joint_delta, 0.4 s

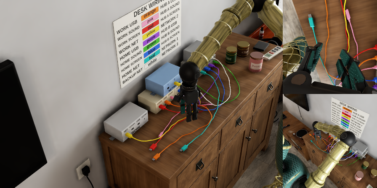R joints 125 6 69 107 -58 -67 26, 551 205 116, -1 0 -100, 87 -48 -1, 50. Torso joints 560. Camera -136 1241 1211, 54 -57 -62, -76 -65 -6

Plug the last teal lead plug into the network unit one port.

R462422547475473498356500
